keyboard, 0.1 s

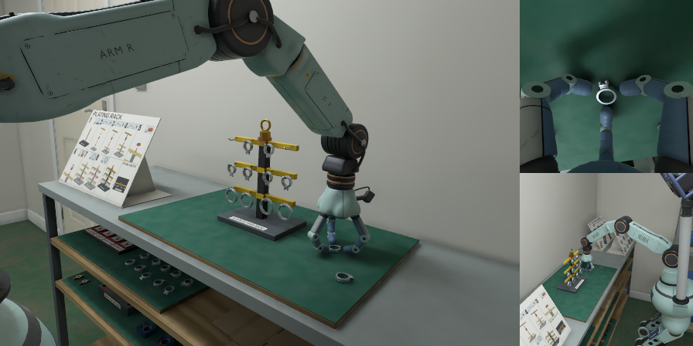R 183 341 725, 1 100 1, -2 1 -100, 40, tips 0 -28 133, 24 14 132, -24 14 132. Base. Camera 356, 1 23 97, 100 -4 0

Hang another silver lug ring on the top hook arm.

> d1 f1
